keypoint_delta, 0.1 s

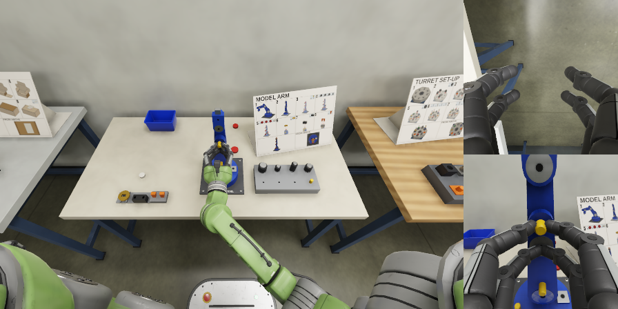R -44 551 454, 0 0 100, 100 0 0, 7, tips 19 -11 146, 18 12 146, -18 5 145, -18 -4 146. L -603 601 75, 1 100 0, 1 0 -100, 58, tips 18 37 146, 18 -37 147, -18 -37 147, -18 37 147. Base. Head 0 52. Camera 804, 0 79 61, 100 0 0

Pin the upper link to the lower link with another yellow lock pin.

R500500506507499500493499500t500525485i500463477m500468477r500535475 L500500500500500495500500504t500500500i500500500m500500500r500500500 B500500500
